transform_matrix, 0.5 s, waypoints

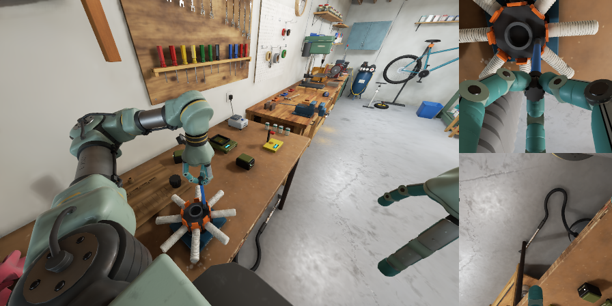R 364 -116 375, 0 0 -100, 0 100 0, 142, tips 0 -82 147, 71 41 147, -71 41 147. L 321 355 258, -3 3 -100, 90 43 -1, 10, tips 0 12 145, 12 -7 145, -11 -7 145. Base. Head 38 36. Camera 93 54 632, 64 50 -59, 61 -79 0
right matrix: -1.000 0.002 -0.002 0.364 0.002 1.000 0.001 -0.116 0.002 0.001 -1.000 0.375; gripper: 0.142; thumb: 0.000 -0.082 0.147; index: 0.071 0.041 0.147; middle: -0.071 0.041 0.147
left matrix: -0.434 0.900 -0.027 0.321 0.900 0.435 0.034 0.355 0.043 -0.010 -0.999 0.258; gripper: 0.010; thumb: 0.000 0.012 0.145; index: 0.012 -0.007 0.145; middle: -0.011 -0.007 0.145
base: 0.000 0.000 0.000
head: 0.661 0.630

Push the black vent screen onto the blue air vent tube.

right matrix: -1.000 0.002 -0.002 0.365 0.002 1.000 0.001 -0.116 0.002 0.001 -1.000 0.375
left matrix: -0.433 0.901 -0.026 0.321 0.900 0.434 0.033 0.355 0.041 -0.009 -0.999 0.260; gripper: 0.038; thumb: 0.000 -0.019 0.122; index: -0.026 0.015 0.108; middle: 0.026 0.016 0.107
head: 0.655 0.630
